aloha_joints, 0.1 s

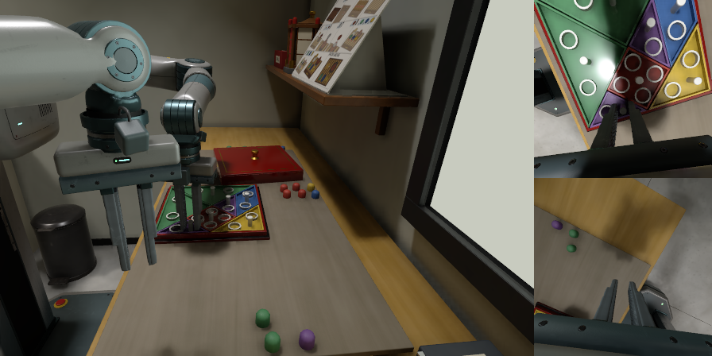R joints 102 76 -97 121 -85 92 -64, 469 -439 969, 0 0 -100, -95 -32 0, 22. L joints 85 -4 -97 90 -95 84 -5, 503 -158 846, 0 1 -100, 98 -17 0, 22. Torso joints 675. Base. Camera 598 -800 1247, 12 91 -40, 99 -12 4
[1.488, -0.071, -1.700, 1.573, -1.661, 1.460, -0.090, 0.17, 1.785, 1.328, -1.701, 2.105, -1.491, 1.613, -1.120, 0.17, 0.675, 0.000, 0.000, 0.000]

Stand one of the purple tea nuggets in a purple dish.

[1.518, -0.056, -1.676, 1.596, -1.633, 1.481, -0.086, 0.17, 1.776, 1.297, -1.700, 2.048, -1.493, 1.608, -1.148, 0.28, 0.675, 0.000, 0.000, 0.000]
